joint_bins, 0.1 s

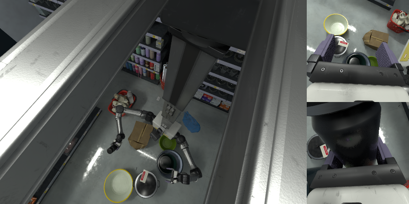R joints 120 65 -123 118 -131 52 66, 578 -345 823, 79 0 -61, 4 -100 5, 70. L joints 90 60 -31 105 -63 89 -4, 425 294 1116, 41 -73 -55, -88 -47 -3, 94. Torso joints 49. Base. Camera 378 86 2518, -30 -23 -92, -61 79 0

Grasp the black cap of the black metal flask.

126 126 128 133 131 121 123 164 127 128 128 129 128 127 128 255 129 128 128 128
